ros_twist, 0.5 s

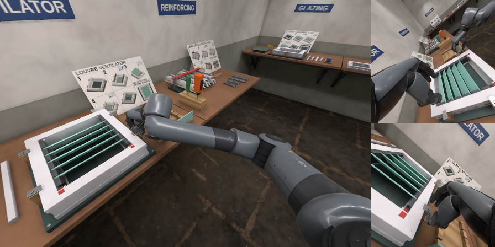R 608 90 108, 20 15 -97, 76 60 25, 35, tips 17 21 124, 26 72 124, 6 72 125, -13 40 66. L 526 453 297, 12 -10 -99, -71 69 -16, 42, tips 17 -17 123, 26 -76 124, 6 -76 125, -13 -40 67. Base. Camera 134 -18 499, 76 -16 -63, -21 -98 0

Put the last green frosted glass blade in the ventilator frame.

right_twist: {linear: {x: 0.102, y: -0.217, z: -0.002}, angular: {x: -0.15, y: 0.21, z: -0.04}}
right_gripper: {position: 0.034}
right_thumb: {thumb_x: 0.000, thumb_y: 0.000, thumb_z: 0.000}
right_index: {index_x: 0.000, index_y: 0.000, index_z: 0.000}
right_middle: {middle_x: 0.000, middle_y: 0.000, middle_z: 0.000}
right_ring: {ring_x: 0.000, ring_y: 0.000, ring_z: 0.000}
left_twist: {linear: {x: 0.000, y: 0.000, z: 0.000}, angular: {x: 0.00, y: 0.00, z: 0.00}}
left_gripper: {position: 0.042}
left_thumb: {thumb_x: 0.000, thumb_y: 0.000, thumb_z: 0.000}
left_index: {index_x: 0.000, index_y: 0.000, index_z: 0.000}
left_middle: {middle_x: 0.000, middle_y: 0.000, middle_z: 0.000}
left_ring: {ring_x: 0.000, ring_y: 0.000, ring_z: 0.000}
cmd_vel: {linear: {x: 0.000, y: 0.000}, angular: {z: 0.000}}
